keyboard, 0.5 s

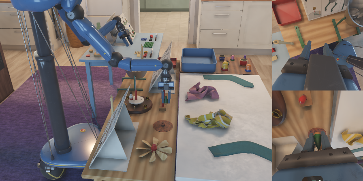R 150 885 1494, -3 96 -29, 99 0 -10, 26. L -86 779 2288, 45 82 -35, -61 0 -79, 44. Base. Camera 999, -2 47 88, 100 4 0

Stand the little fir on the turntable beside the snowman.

R> d6 r40 w14 e19 x7
